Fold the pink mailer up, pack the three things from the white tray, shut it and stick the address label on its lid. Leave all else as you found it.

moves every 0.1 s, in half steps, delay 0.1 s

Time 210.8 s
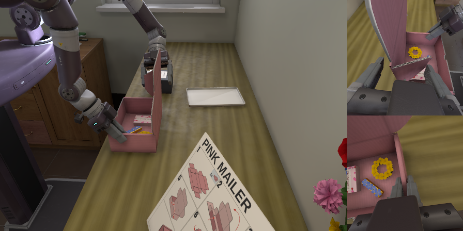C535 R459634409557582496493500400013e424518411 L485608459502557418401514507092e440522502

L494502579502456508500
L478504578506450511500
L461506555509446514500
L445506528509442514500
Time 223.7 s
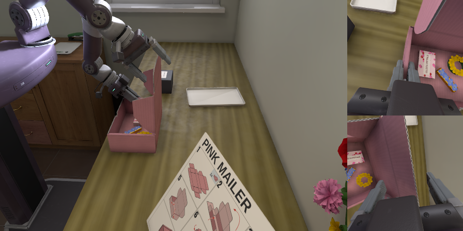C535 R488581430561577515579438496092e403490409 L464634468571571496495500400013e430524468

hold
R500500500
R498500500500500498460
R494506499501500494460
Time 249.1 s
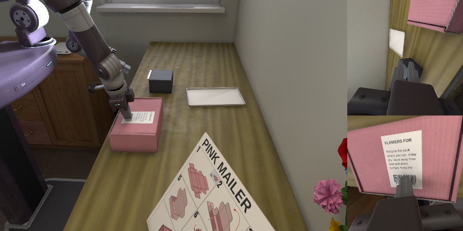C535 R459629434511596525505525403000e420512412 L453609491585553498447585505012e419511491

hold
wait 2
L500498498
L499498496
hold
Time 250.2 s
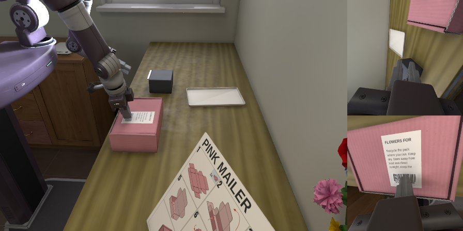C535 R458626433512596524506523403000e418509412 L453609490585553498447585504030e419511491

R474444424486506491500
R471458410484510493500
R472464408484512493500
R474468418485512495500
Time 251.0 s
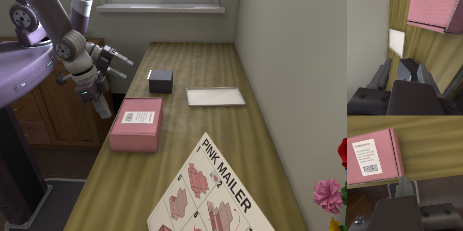C535 R449607403524597502495504400000e405488400 L453609490585553498447585504060e419511491

hold
hold
hold
R496498499
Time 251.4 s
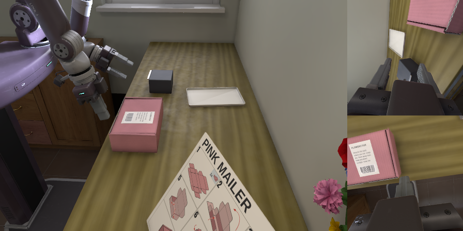C535 R449607401524597501495503400000e406487400 L453609490585553498447585504060e419511491

hold
hold
L496498501
hold
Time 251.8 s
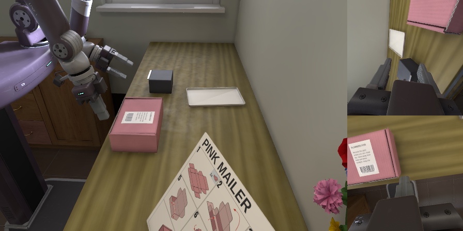C535 R449607401524597501494503400000e406487400 L453609490585553498447585504060e419511491

hold
R498498500500500500540
R498498500500500500540
R498498498500500500540
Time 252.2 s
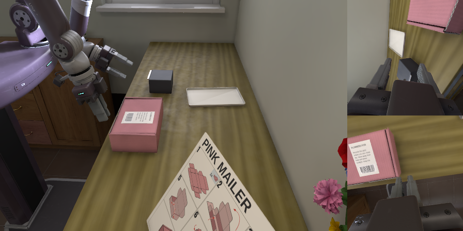C535 R449607401524597501494503400028e406487400 L453609490585553498447585504060e419511491

R498498498500500500520
hold
R498500500
hold
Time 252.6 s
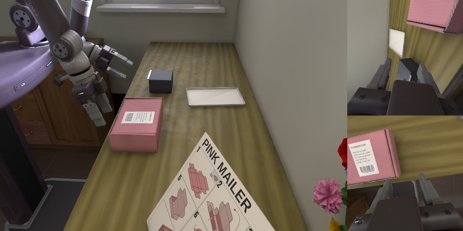C535 R449607401524597501494503400060e406487400 L453609490585553498447585504060e419511491

hold
hold
hold
hold
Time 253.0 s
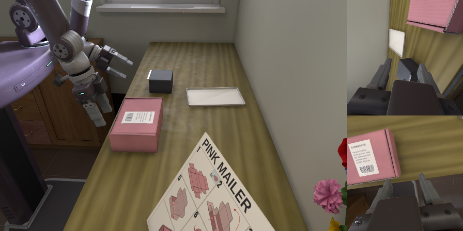C535 R449607401524597501494503400060e406487400 L453609490585553498447585504060e419511491

hold
hold
hold
hold
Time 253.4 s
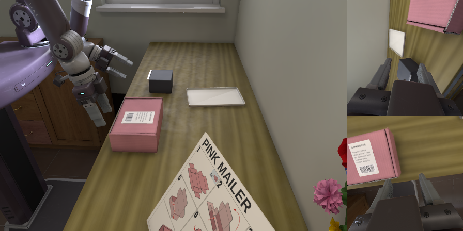C535 R449607401524597501494503400060e406487400 L453609490585553498447585504060e419511491

done
